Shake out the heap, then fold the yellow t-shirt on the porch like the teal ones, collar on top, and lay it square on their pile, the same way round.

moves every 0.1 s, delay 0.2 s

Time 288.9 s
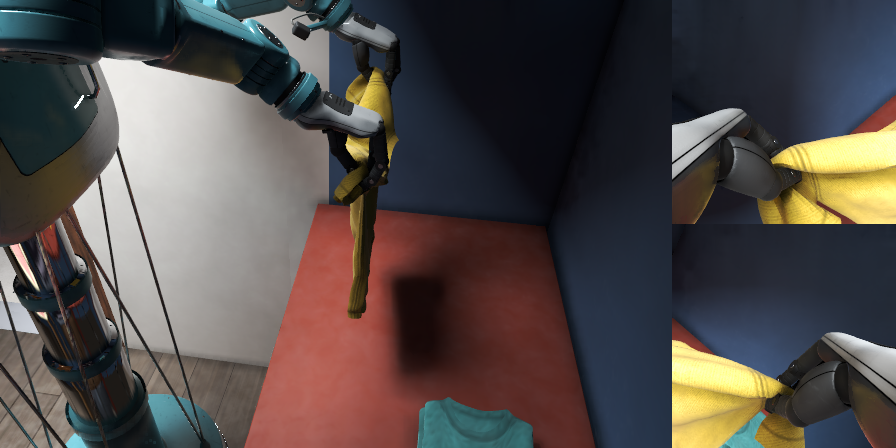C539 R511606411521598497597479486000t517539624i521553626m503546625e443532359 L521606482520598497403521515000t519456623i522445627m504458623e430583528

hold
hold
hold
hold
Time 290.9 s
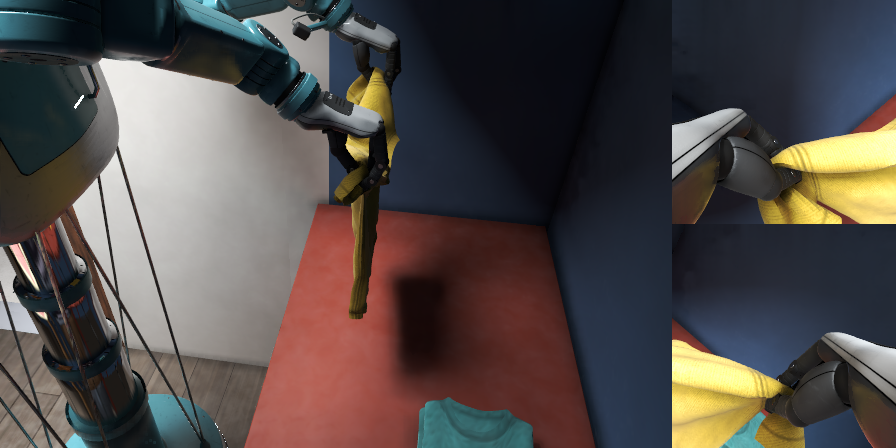C539 R511606410521598497597479486000t517539624i521553626m503546625e443532359 L522607482521598497403521514000t519456623i522445627m504458623e430583528

hold
hold
hold
hold
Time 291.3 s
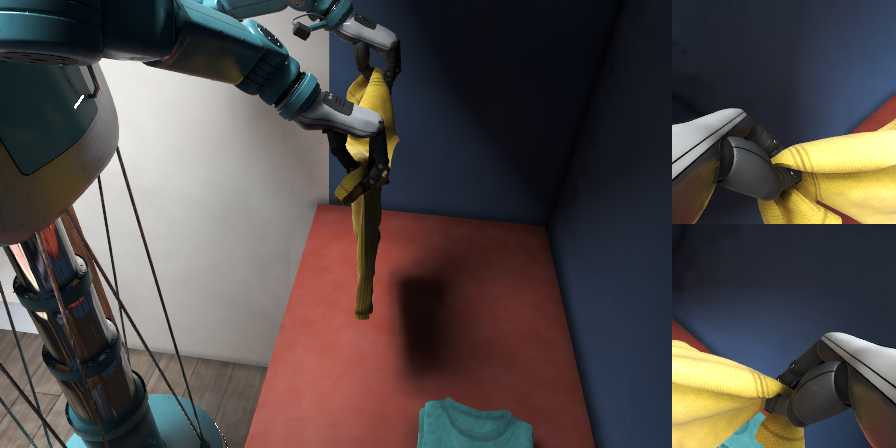C539 R511606410521598497597479486000t517539624i521553626m503546625e443532359 L522607482521598497403521514000t519456623i522445627m504458623e430583528

hold
hold
hold
hold
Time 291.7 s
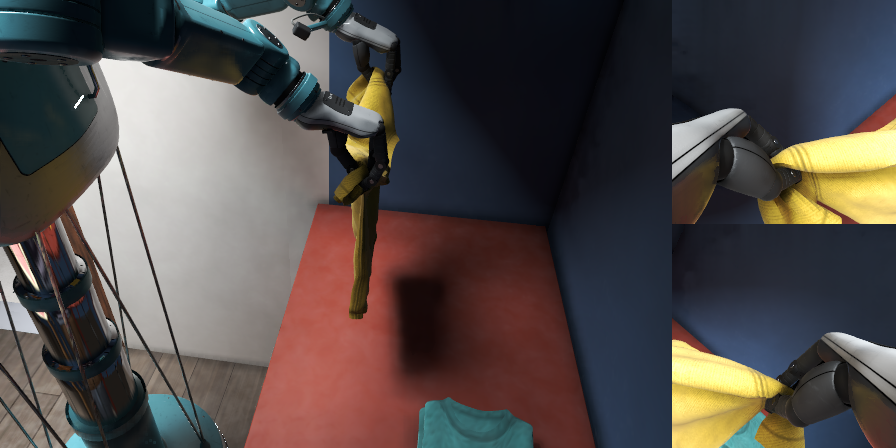C539 R511606410521598497597479486000t517539624i521553626m503546625e443532359 L522607482521598497403521514000t519456623i522445627m504458623e430583528

hold
hold
hold
Le499507494
Le496516485
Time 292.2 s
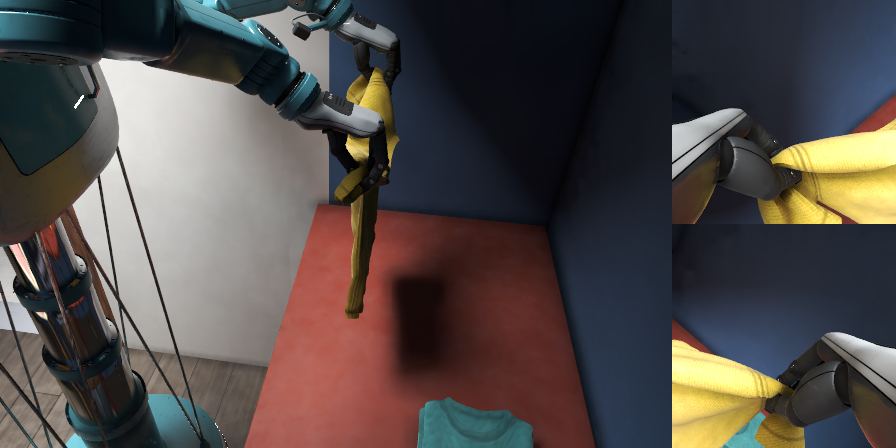C539 R511606410521598497597479486000t517539624i521553626m503546625e443532359 L522607482521598497403521514000t519456623i522445627m504458623e430583528

Le495520478
Le495520475
Le496520473
Le497516475
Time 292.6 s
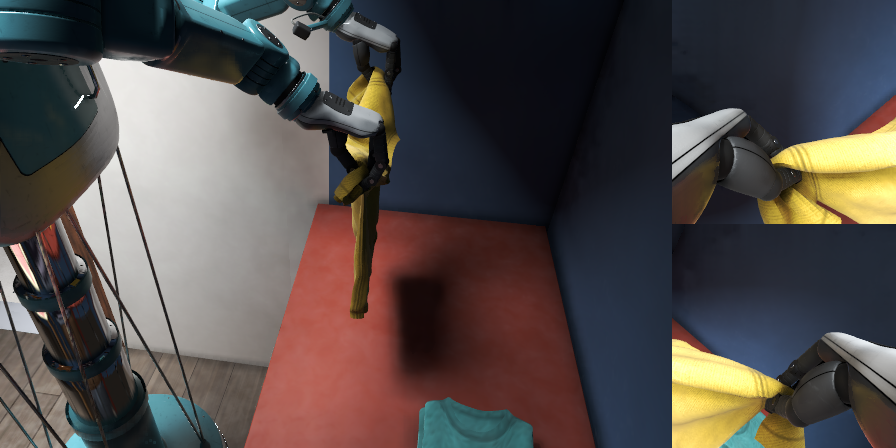C539 R511606411521598497597479486000t517539624i521553626m503546625e443532359 L522606482521598497403521514000t519456623i522445627m504458623e429588522

hold
hold
hold
R500479500 L500478500
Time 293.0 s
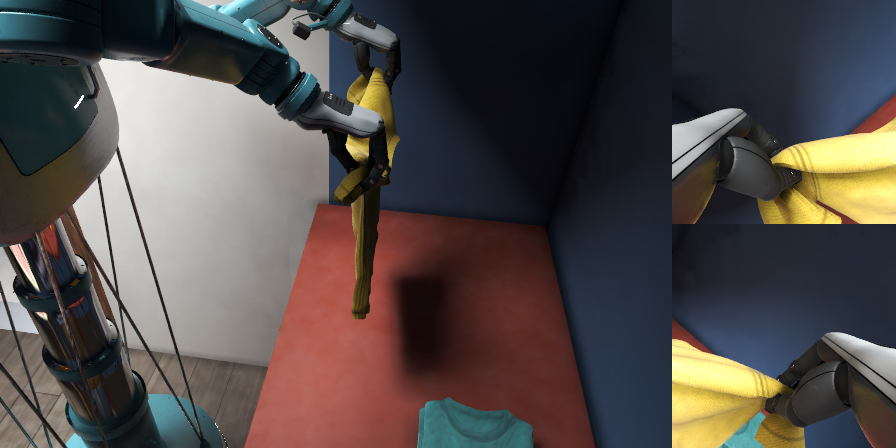C539 R511606410521598497597479486000t517539624i521553626m503546625e443532359 L522607482520598497403521515000t519456623i522445627m504458622e428594513

R499457500 L499456500
R493448501 L493448501
R489462501500500501500 L489463501
R504518499 L504518499
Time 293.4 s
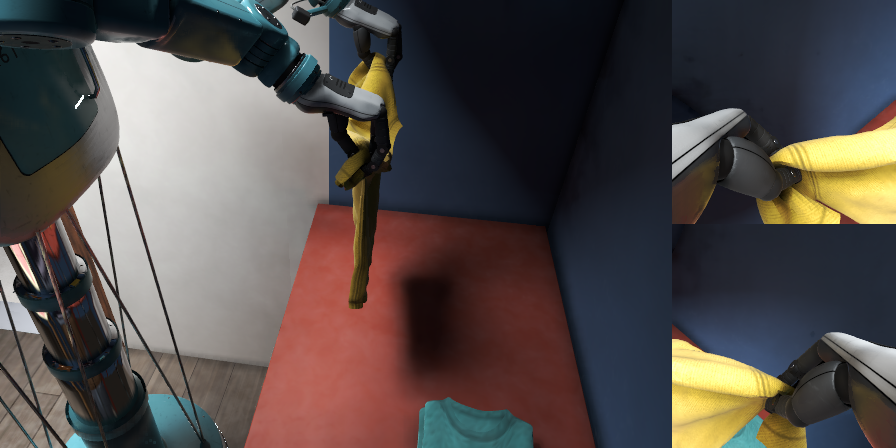C539 R511598411521598497597479486000t517539624i521553626m503546625e442526357 L522598482521598497403521514000t519456623i522445627m504458622e431591514

R522571497 L522570497
R520565498 L521565497
R507520499 L507520499
R486460502 L486459502
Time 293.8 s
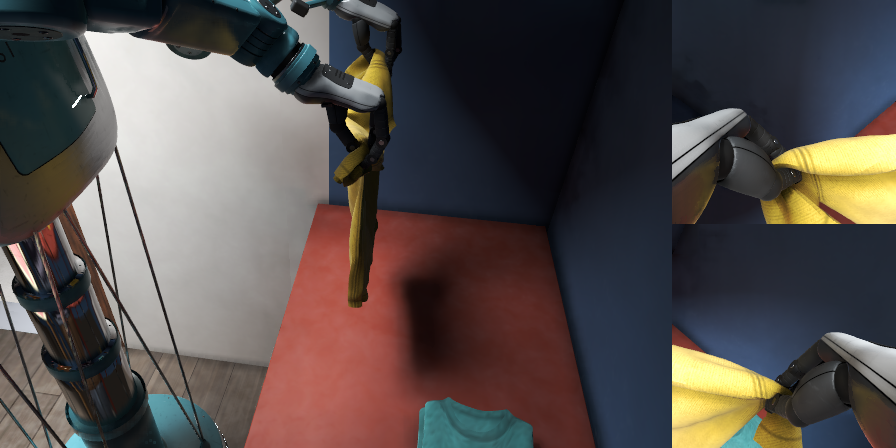C539 R512602410520598497597480486000t517539624i521553626m503546625e443530359 L523602482520598497403520514000t519456623i522445627m504458622e431592513

R474430503 L474430503
R493483500 L492483501
R517554497 L517554498
R518560498 L518560498
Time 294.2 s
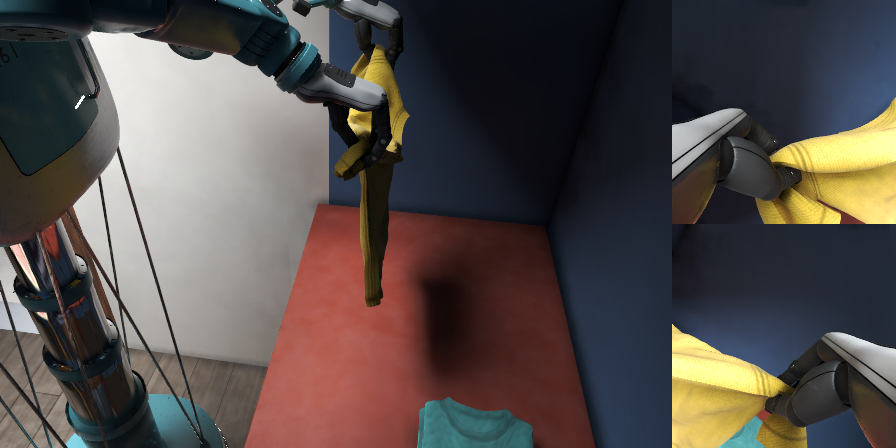C539 R509593411521598497597479486000t517539624i521553626m503546625e442524356 L520593482521598497403521514000t519456623i522445627m504458622e432590514

R504523500 L503523500
R491497501 L490498501
R487492501 L488492501
R493495501 L494495500m501506496
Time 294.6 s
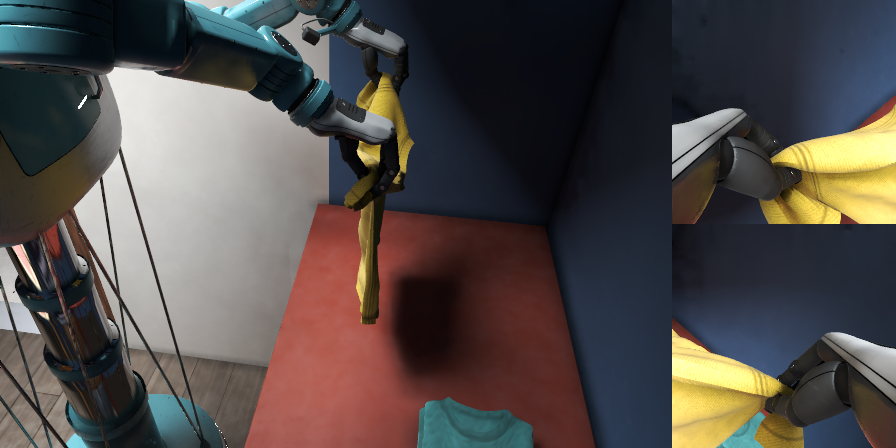C539 R514609410520598497597480486000t517539624i521553626m503546625e443534360 L525609482520598497403520514000t519456623i522445627m504458622e429594513

hold
hold
hold
hold
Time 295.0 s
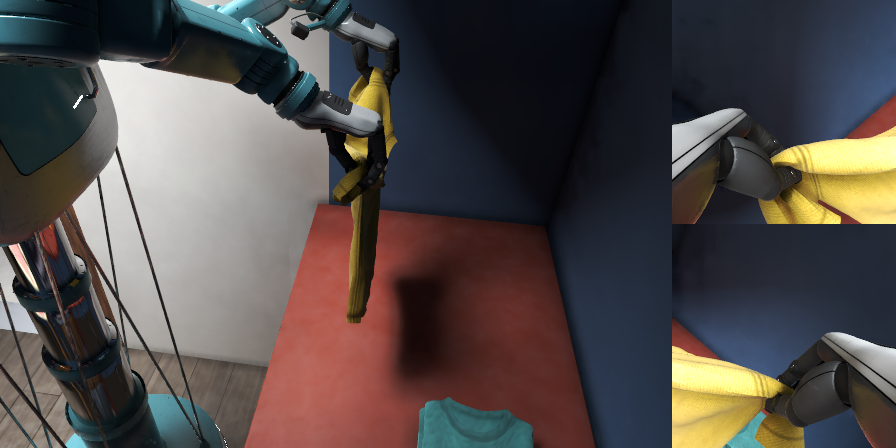C539 R511606410520598497597479486000t517539624i521553626m503546625e443532358 L521606482521598497403521514000t519456623i522445627m505458622e428594513

hold
R501501500
hold
hold
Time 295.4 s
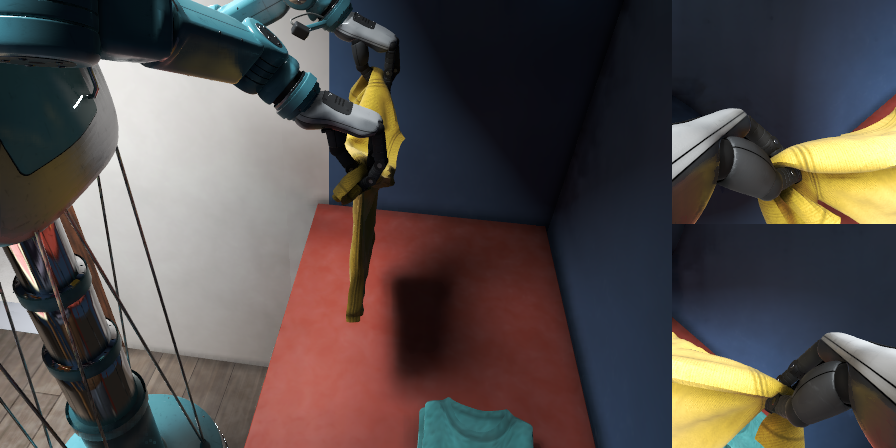C539 R511606410520598497597479486000t517539624i521553626m503546625e443532358 L521606482521598497403521514000t519456623i522445627m505458623e428594513

hold
hold
hold
hold
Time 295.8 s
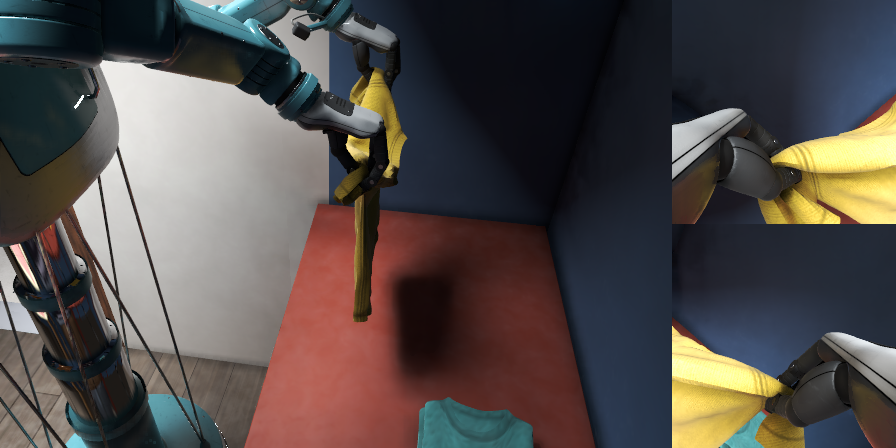C539 R511607410520598497597479486000t517539624i521553626m503546625e443532359 L521607482520598497403521514000t519456623i523445627m505458623e428594513

hold
hold
hold
hold
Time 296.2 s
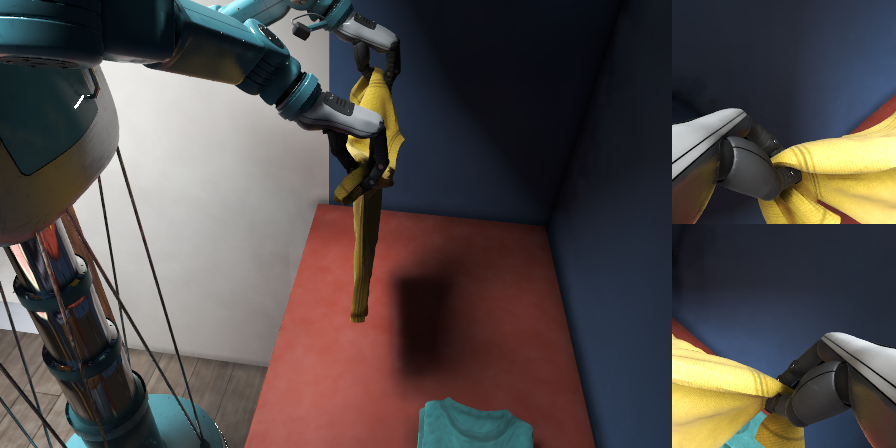C539 R511607410520598497597479486000t517539624i521553626m503546625e443532359 L521607482520598497403521514000t519456623i523445627m505458623e428594513

hold
hold
hold
hold
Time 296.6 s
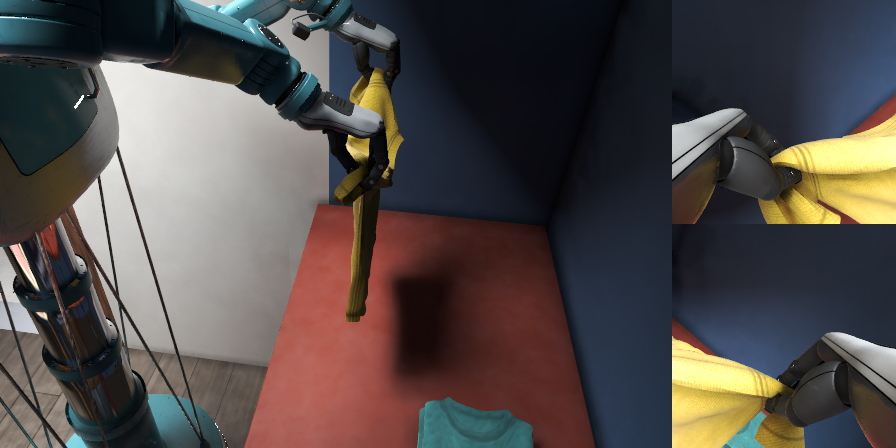C539 R511607410520598497597479486000t517539624i521553626m503546625e443532359 L521607482520598497403521514000t519456623i522445627m505458623e428594513

hold
hold
hold
hold
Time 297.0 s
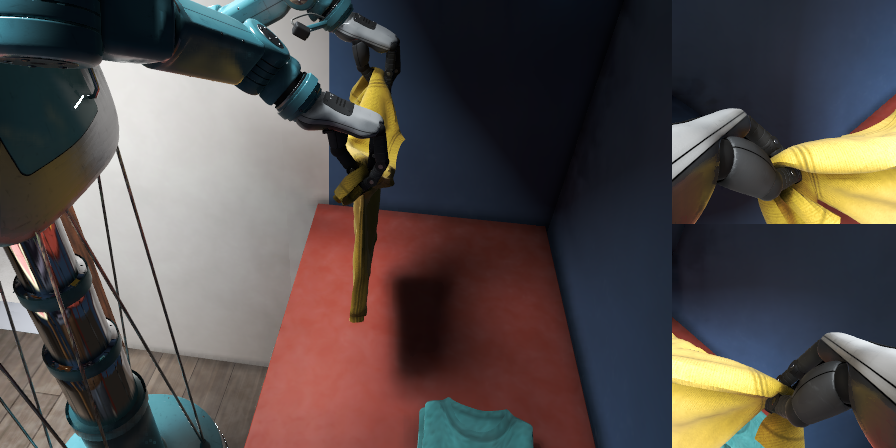C539 R511607410520598497597479486000t517539624i521553626m503546625e443532359 L521607482520598497403521514000t519456623i522445627m505458623e428594513

R494503502 L494503502
R488506504 L488506504
R480510505 L481510506
R476514506 L476514507
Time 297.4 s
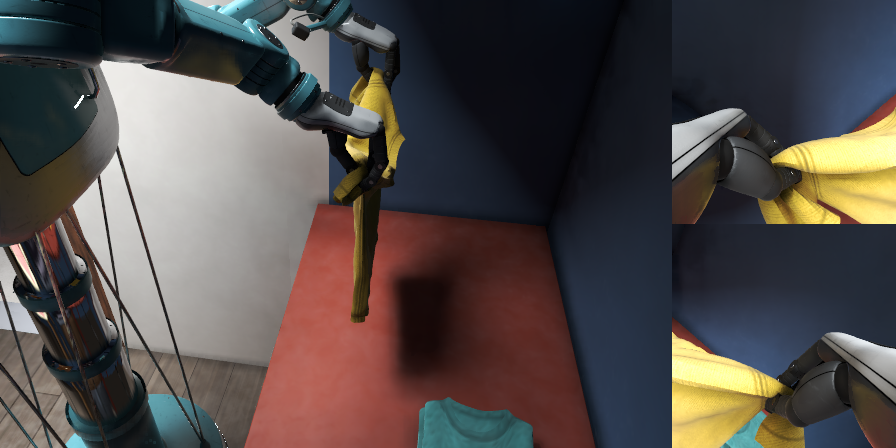C539 R510607411520598497597479486000t517539624i521553626m503546625e443533359 L521607482520598497403521514000t519456623i522445627m505458623e427595514

R475517507 L475517507
R476518507e501506506 L477518507
R479519507 L479519506
R481520506 L480520506
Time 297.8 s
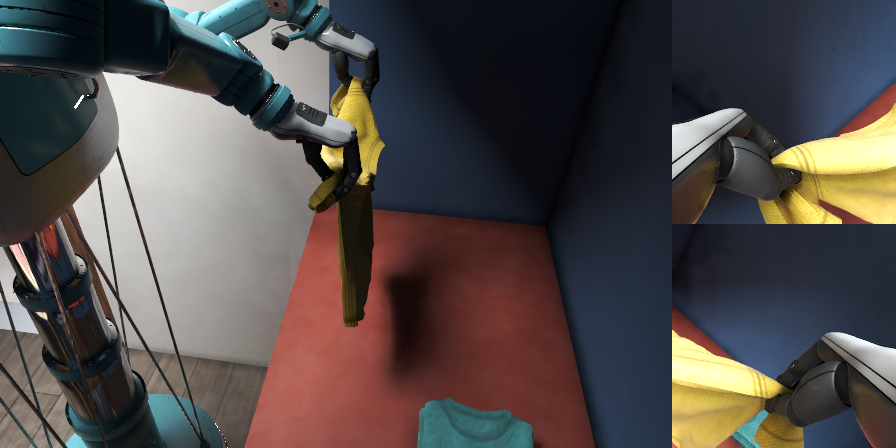C539 R501612413521598497597479486000t517539624i521553626m503546625e443535358 L511613485521598497403521514000t519456623i522445627m505458623e417598518

R482521506 L482521506
R484521506 L484521506
R485522506 L486522506
R487523505 L488523506
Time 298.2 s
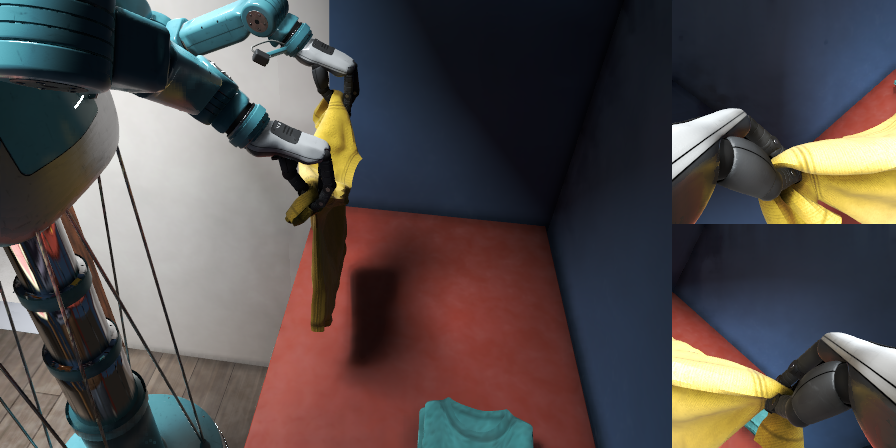C539 R493620416521598497597479486000t517539624i521553626m503546625e443539361 L504620487521598497403521514000t519456623i522445627m505458623e407601521

R489524506e498522506 L489525505
R490527505e496529504 L490527505
R492528504e494531502 L491528505
R494528504e493530502 L494528504
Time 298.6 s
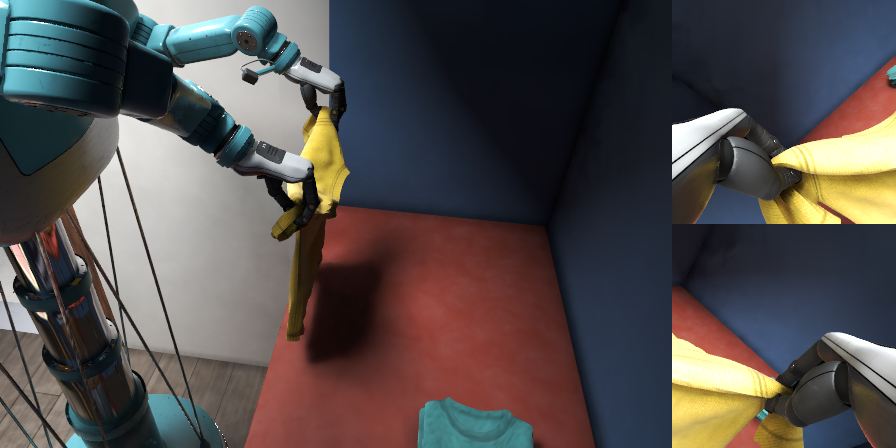C539 R487631418520598497597479486000t517539624i521553626m503546625e443547364 L497631490521598497403521514000t519456623i522445627m505458623e398603522

R499526502e492528502 L499526502
R506523500e492525501 L506524500
R515521499e492523502 L515521499
R521521498e490525503 L521520498
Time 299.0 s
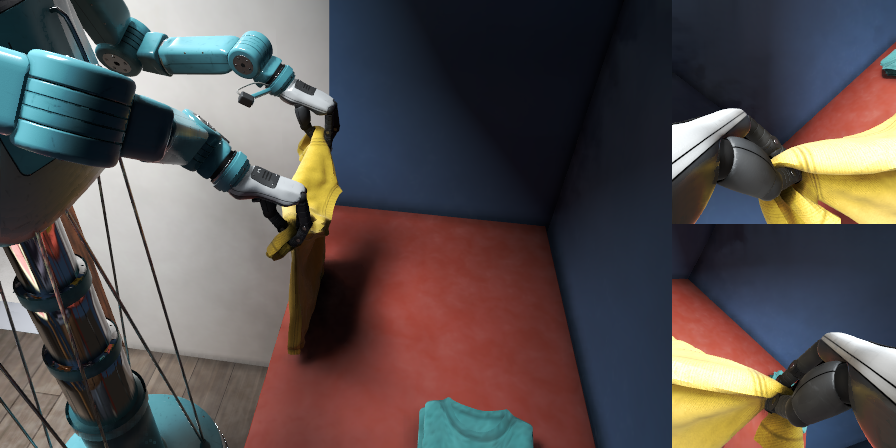C539 R484643420520598497597480486000t517539624i521553626m503546625e440560365 L495643492520598497403521514000t519456623i522445627m505458623e394604521

R523519498e489524505 L523518497
R523518497e490520508 L523517498
R522517497e492515512 L522517497
R522515498e493512515 L522515497
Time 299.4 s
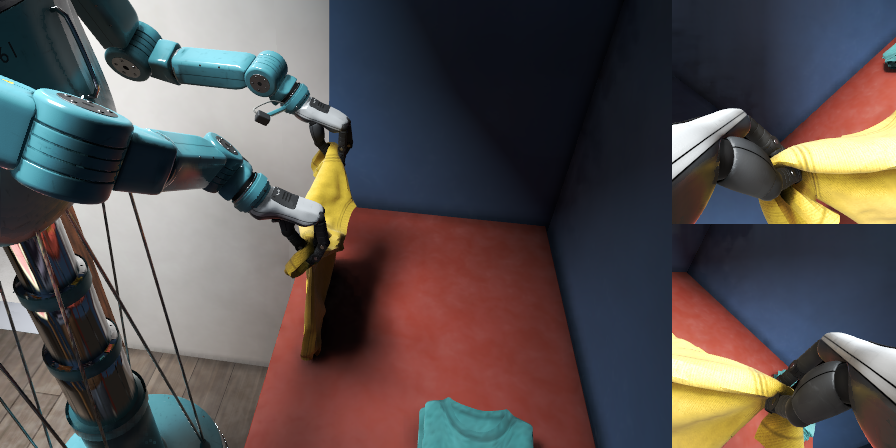C539 R492651419520598496597480486000t517539624i521553626m503546625e436570367 L503651491520598497403520515000t519456623i522445627m505458623e401605517

R520511498e494509515 L519512498
R515508498e496507512 L514508499
L507504498
hold
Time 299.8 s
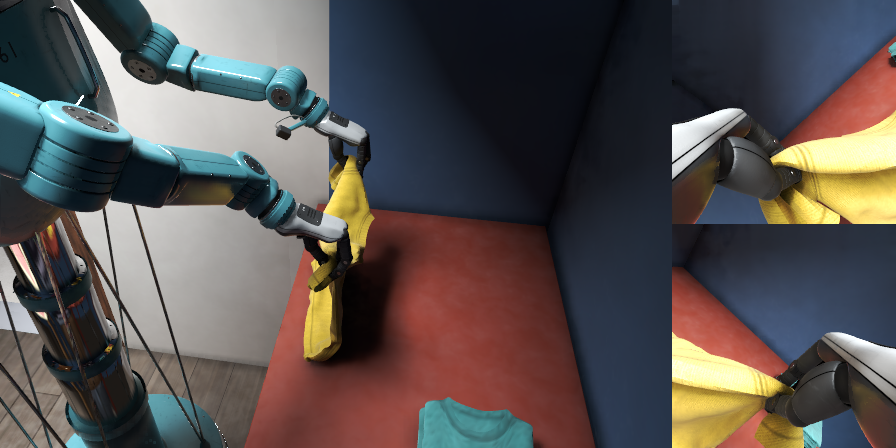C539 R501658418520598497597480486000t517539624i521553626m503546625e433576373 L512658490520598497403520514000t519456623i522445627m505458623e410604513

R500499500
hold
hold
hold
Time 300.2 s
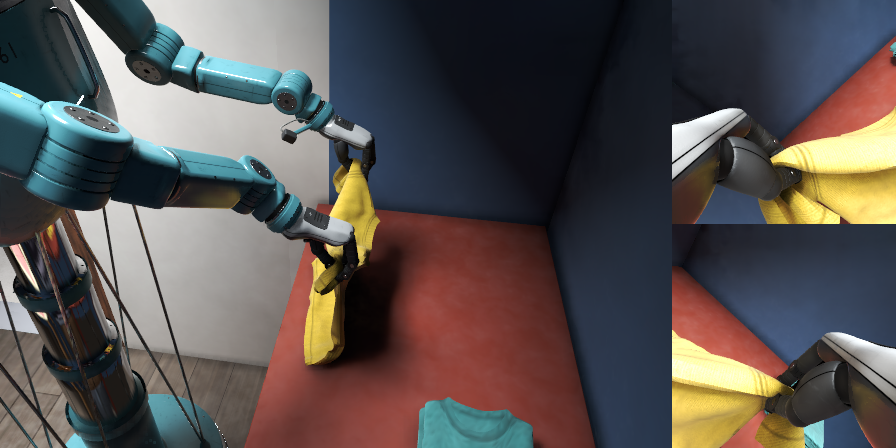C539 R503659418520598497597479486000t517539624i521553626m503546625e432576374 L514659489520598497403521515000t519456623i522445627m505458623e412604512

hold
hold
hold
hold
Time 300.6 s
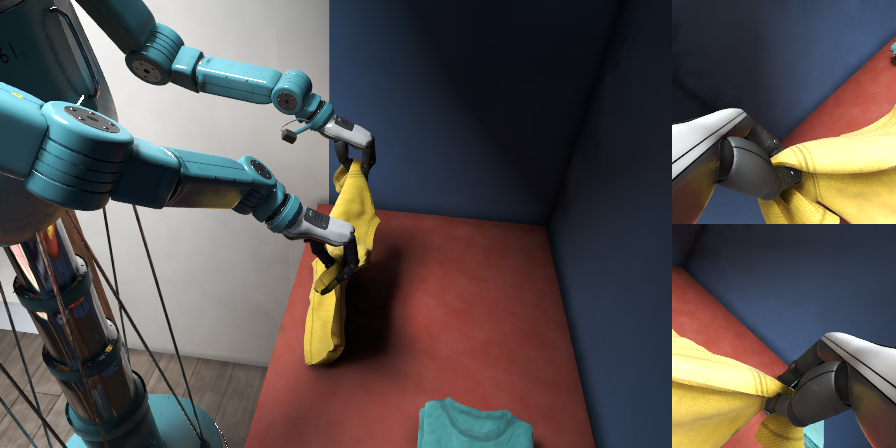C539 R503659418520598497597479486000t517539624i521553626m503546625e432576374 L514659490520598497403521515000t519456623i522445627m505458623e412604512

hold
hold
hold
hold
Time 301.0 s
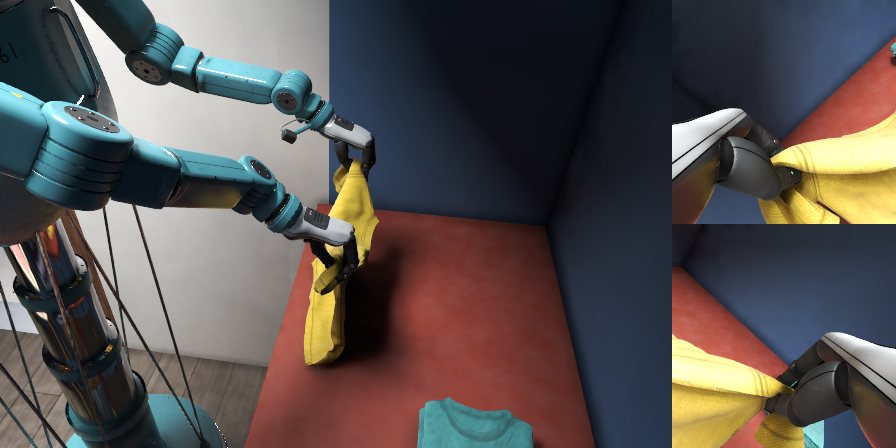C539 R503659418520598497597479486000t517539624i521553626m503546625e432576374 L514659490520598497403521515000t519456623i522445627m505458623e412604512

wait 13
R500499500e502501497 L500499500e499504500
Re503503496 Le499506501
Re503503495 L500500500e499508502
Re504503494 Le499508503
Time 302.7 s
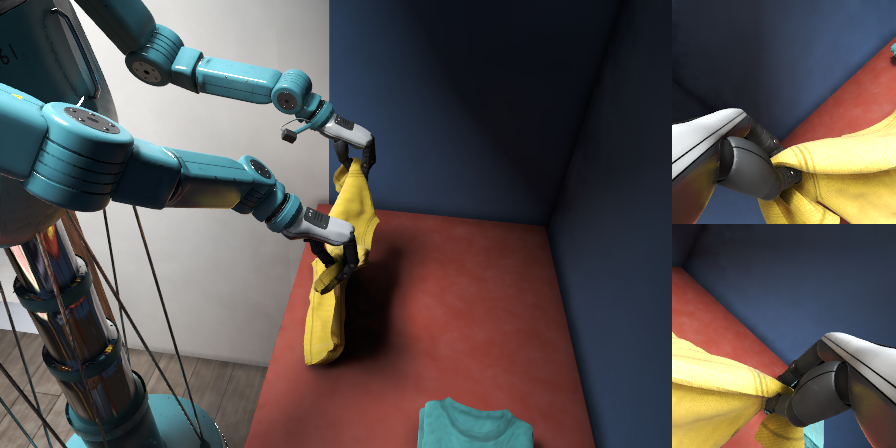C539 R503659418520598497597479486000t517539624i521553626m503546625e432577374 L514659490521598497403521515000t519456623i522445627m505458623e411604512

Re504504493 Le499510503
Re505505493 Le499511503
Re505505492 Le500513504
Re506506492 L500499500e500514504
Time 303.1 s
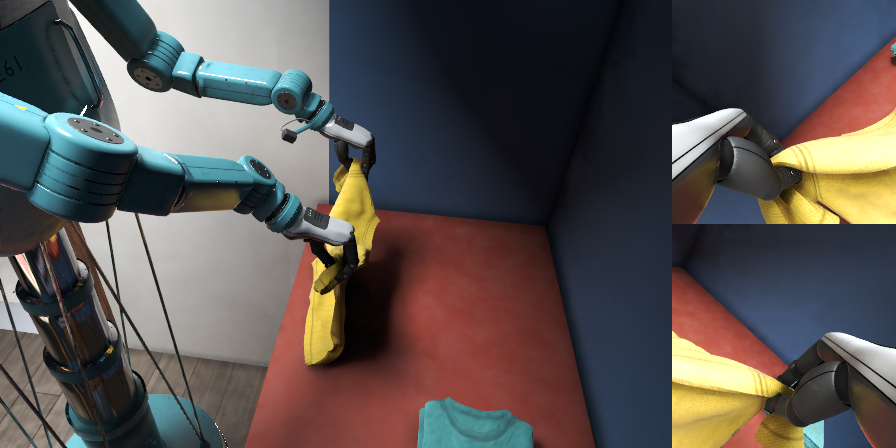C539 R503659418520598497597479486000t517539624i521553626m503546625e434578371 L514659490521598497403521515000t519456623i522445627m505458623e411608513

R501499500e506506492 Le500515504
Re506507492 Le501516505
Re506508491 Le501517505
Re506508491 Le502518505
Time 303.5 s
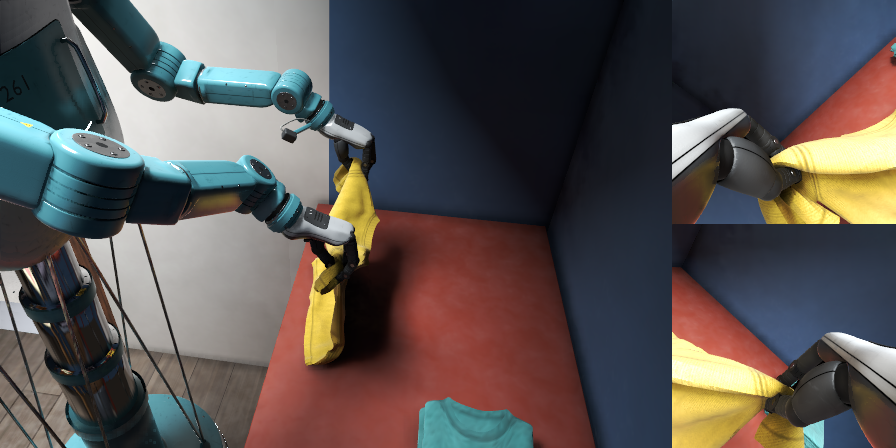C539 R503659418521598497597479486000t517539624i521553626m503546625e436581368 L514659490521598497403521515000t519456623i522445627m505458623e411614514

Re506508491 Le502518505
Re506509492 Le503518505
Re506509492 Le503518505
Re506509492 Le504518504
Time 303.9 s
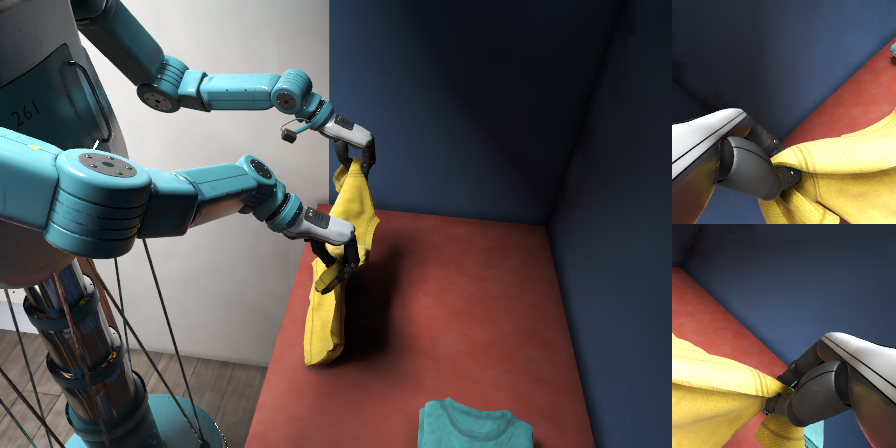C539 R503659418521598497597479486000t517539624i521553626m503546625e439584364 L514659490521598497403521514000t519456623i522445627m505458623e412621516

Re505509493 Le505518504
Re505509494 Le505518504
Re505509494 Le505518504
Re505509494 Le506517504
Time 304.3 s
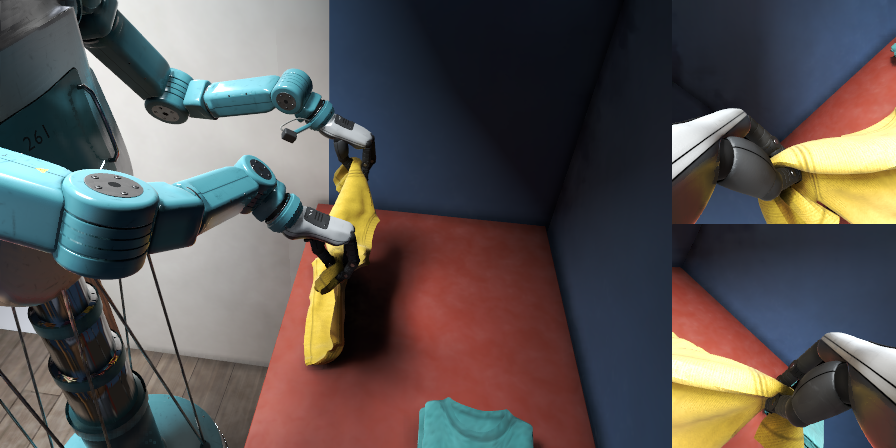C539 R503659418521598497597479486000t517539624i521553626m503546625e441588361 L514659490521598497403521514000t519456623i523445627m505458623e413629518

Re505509494 Le507517504
Re505509495 Le507517504
Re505510495 Le507517504
Re505510495 Le508517504
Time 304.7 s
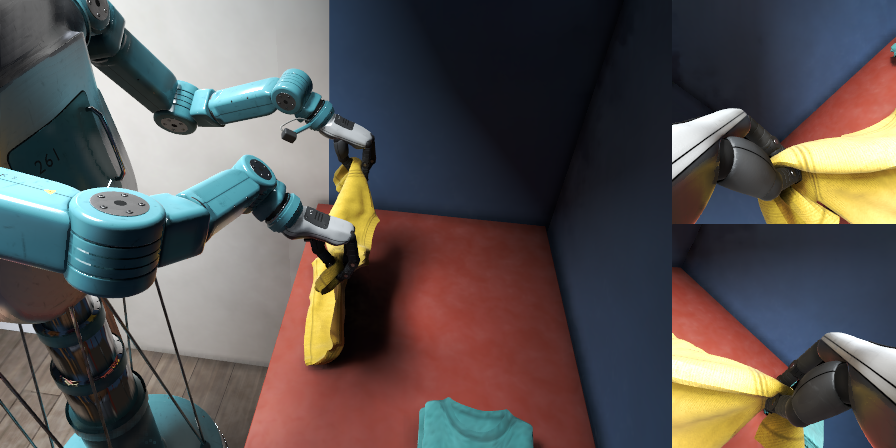C539 R503659418521598497597479486000t517539624i521553626m503546625e443592358 L514659490521598497403521514000t519456623i522445627m505458622e416637520

Re505510495 Le509517503
Re505510496 Le509517503
Re505510496 L500500500e509516503
Re505510496 Le510516503
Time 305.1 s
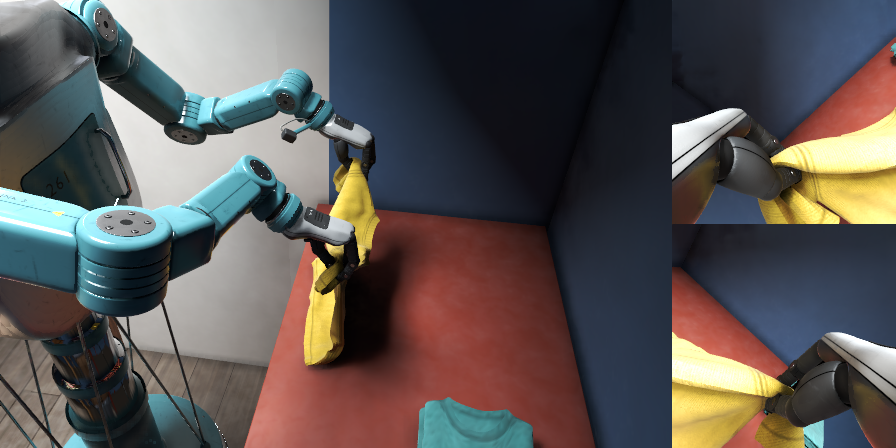C539 R503659418520598497597479486000t517539624i521553626m503546625e446596356 L514659490521598497403521514000t519456623i523445627m505458622e419644521

R500500500e505510496 Le511516503
Re505511496 Le511516503
Re504510497 Le511514502
R500500500e504508498 Le509512502
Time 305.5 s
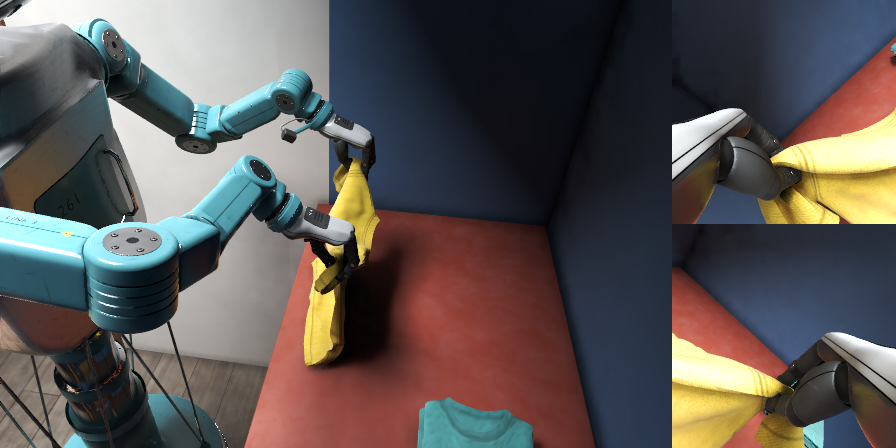C539 R503659418521598497597479486000t517539624i521553626m503546625e448601354 L514659490521598497403521514000t519456623i523445627m505458622e423651523

Re503507498 L500500500e508510501
Re503506498 Le507509501
Re502505499 L500501500e506507501
Re502505499 Le505506501
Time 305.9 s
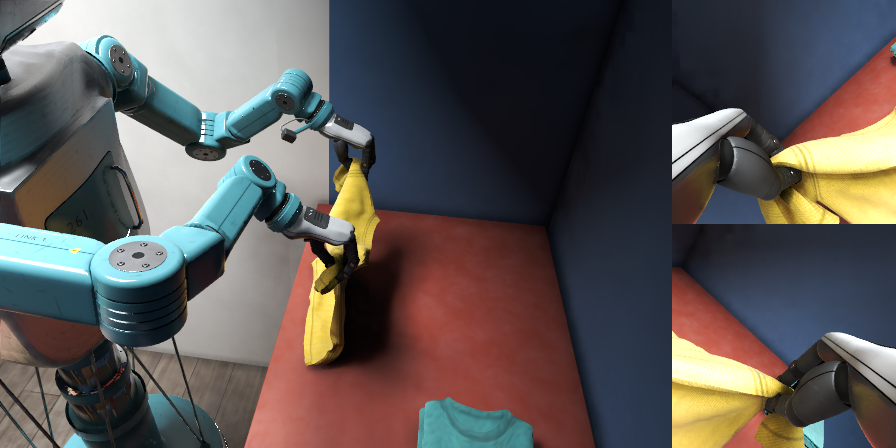C539 R503659418520598497597479486000t517539624i521553626m503546625e449604353 L514659490521598497403521514000t519456623i523445627m505458622e427656523

R500501500
Re501503500 Le503504500
hold
hold
